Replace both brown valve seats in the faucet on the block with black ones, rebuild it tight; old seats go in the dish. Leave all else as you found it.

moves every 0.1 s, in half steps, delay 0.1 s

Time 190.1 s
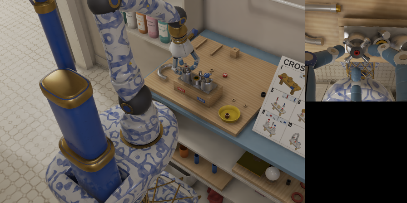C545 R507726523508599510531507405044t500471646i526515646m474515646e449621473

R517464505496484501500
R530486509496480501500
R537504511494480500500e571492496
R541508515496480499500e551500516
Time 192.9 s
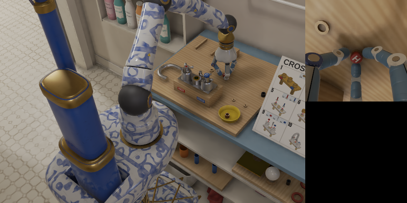C545 R551756539501600500588499452022t500481646i517510647m484509647e487648516

Rt500504500i496497500m504498500
Rt500504500i498499500m502499500
Rt500502499i496498498m504498498
R500496500t500505497i491495495m509495495
R499480499t500509495i486492492m514492492
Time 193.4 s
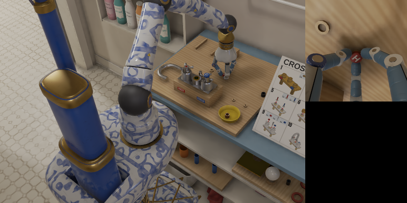C545 R551755539501600500588499452018t500483647i515509647m486508647e487648516

R490458496
R470440491
R449430484500498500500t500509496
R427426477
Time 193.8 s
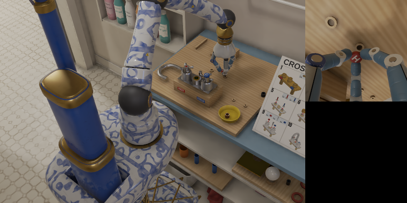C545 R547745537501600500588499452016t500483646i514508646m487507646e480639510

R413426472
R402428469
R398434468
R405446469497500503500
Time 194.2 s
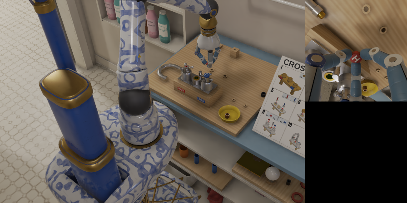C545 R527729531502600501588499452016t500483646i514508646m487507646e465624489

R415458473
R436472480
R459484485
R479494493
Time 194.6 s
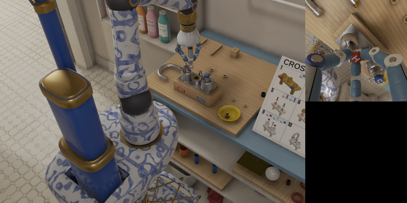C545 R511721526501600500588499453016t500483646i514508646m487507646e465619470

R493498499499498501500
hold
hold
R501506499
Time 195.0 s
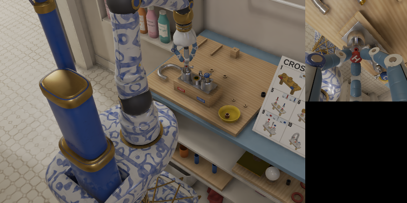C545 R509721525500600500588499453016t500483646i514508646m487507646e466619469

R501514499
R501524499
R499530499
R500520500
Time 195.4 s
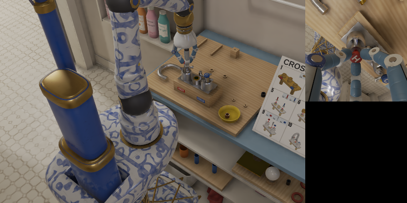C545 R510725525500600500588500453016t500483646i514508646m487507646e464620474

hold
hold
hold
Rt500516491i479487486m521489486
R500502500t500526484i469481474m532483474
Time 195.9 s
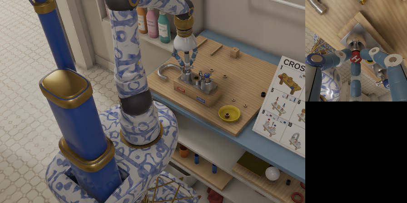C545 R509727525500600500588500453016t500483646i514508646m487507646e464620474

R500508500t500527483i467480472m533482472e493502510
R500512500e490504516
R500514500
R500516500
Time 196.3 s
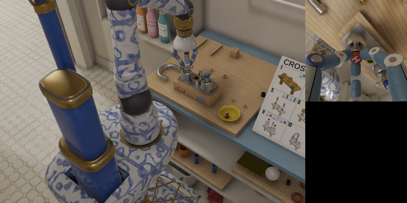C545 R509727525500600500588500453014t500485645i513508645m488506645e463620476

Ri467481473
hold
R501504499
R501496499
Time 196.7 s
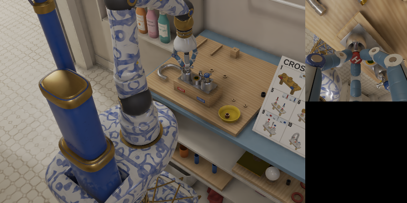C545 R509727525500600500588500453014t500484645i513508645m488506645e463620475

R501496499
hold
hold
R501496499
R500494500
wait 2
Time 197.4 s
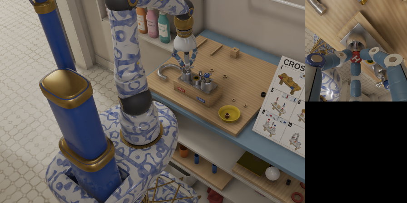C545 R509727525500600500588500453014t500485645i514508645m488506645e463620475

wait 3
Rt500514493i481489488m518490488
Rt500499500i499500500m501500500
Ri501500500m499500500
Rt500499500i501501500m499501500
Rt500499499i501501499m499501499
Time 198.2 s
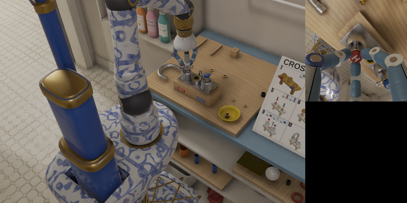C545 R509727525500600500588500453019t500482646i516509646m486507646e463620474

Rt500498499i501501499m499501499
Rt500490500i508505500m491505500
Rt500489501i509505501m490506501
Rt500492501m491506501
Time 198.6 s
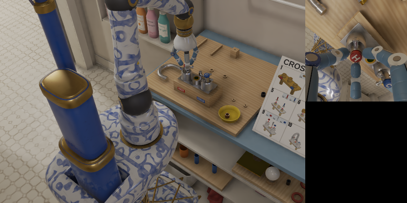C545 R509726525500600500588500453034t500473646i522513646m479511646e463620474

Rt500497501
Ri502501500
hold
R501488499
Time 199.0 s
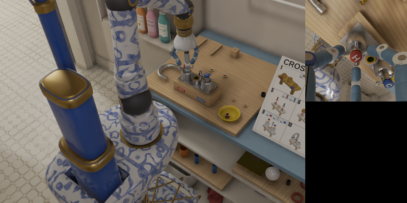C545 R509726525500600500588500453043t500470646i525515647m474515646e463620474

R501466499
R514460486
R537472464
R558488445500502503500
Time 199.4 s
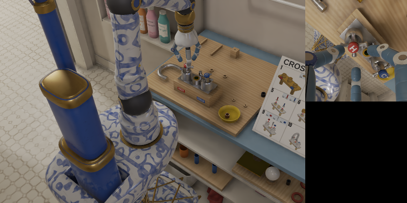C545 R513720521500600500588500453043t500470647i525515646m474515646e467619467

R572504433
R565510438
R544506457
R526502475
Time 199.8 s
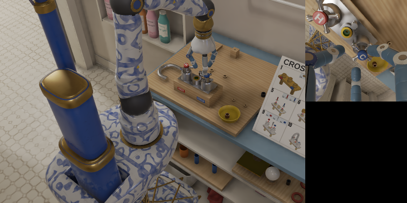C545 R526721509499600500588501453043t500470647i525515646m474515646e468619468

R511502491
hold
hold
hold
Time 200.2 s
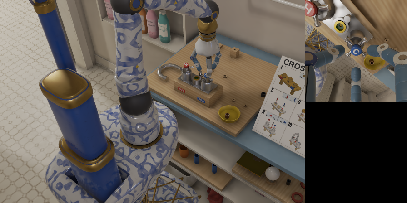C545 R528721508499600500588501453043t500470647i525515646m474515646e468619469

R499510501t500505500i496498500m504498500
R500522503500500497500
R501524501t500505500i496498500m504498500
R500522500t500505500i496497500m504498500e494504530
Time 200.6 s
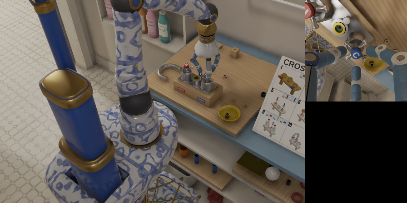C545 R528725508500600500588500453035t500475646i522513646m478513646e468620473

R500516500t500505500i496497500m504498500e496504524
R500508500t500505500i496498500m504498500
Rt500505500i496498500m504498500
R500502500t500505500i496498500m504497500
